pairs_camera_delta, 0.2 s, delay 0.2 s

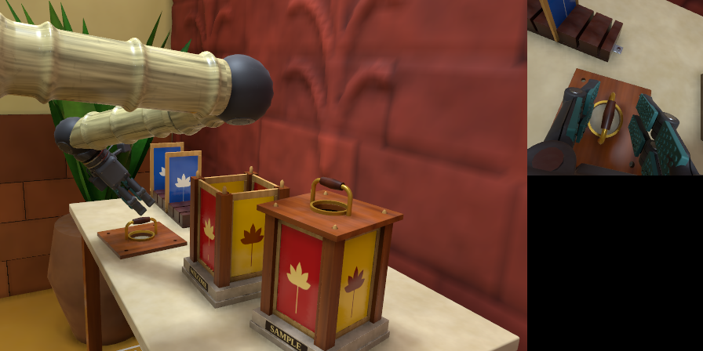R -319 66 1180, 48 68 56, 59 22 -78, 50. Base. Camera 1233, 5 -97 -24

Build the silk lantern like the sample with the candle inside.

position x=-1 y=+6 z=+3 rotation rx=+0.1 ry=-0.2 rz=+0.1 | base forward=+0 left=+0 turn_left=+0.0
